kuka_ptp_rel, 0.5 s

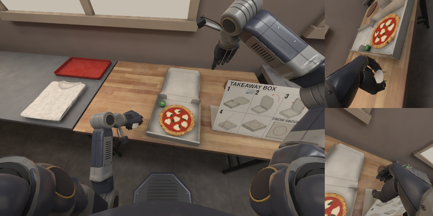R joints 41 97 -69 87 59 -100 69, 574 -240 344, 0 0 -100, 86 -51 0, 36, tips 15 22 124, 21 72 126, 4 72 125, -13 73 121, -28 75 109. L joints 45 0 -41 115 23 -86 -55, 413 158 52, 14 14 -98, -62 78 3, 37, tips 15 -21 124, 21 -72 125, 4 -75 126, -12 -68 122, -28 -70 109. Torso joints 595. Base. Head 0 54. Camera 106 -1 647, 59 0 -81, 0 -100 0

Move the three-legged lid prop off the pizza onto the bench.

R: GRIP(35.8)
L: PTP_REL {A1 -0.36, A2 -1.62, A3 -0.08, A4 -0.63, A5 -2.04, A6 1.53, A7 -1.70}
L: GRIP(22.4)
